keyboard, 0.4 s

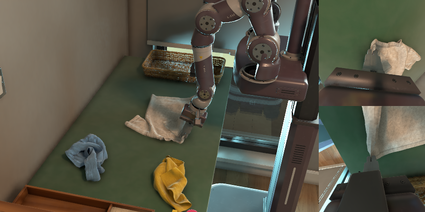R 201 889 1574, -2 100 0, -97 -2 23, 2. L 122 938 1300, -29 95 7, -93 -30 23, 3. Base. Camera 1744, 1 53 85, 100 -2 0

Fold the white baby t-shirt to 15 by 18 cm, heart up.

R> a10 f13 w3 k2 q2 l8 L> d4 f2 s1 j1 x2
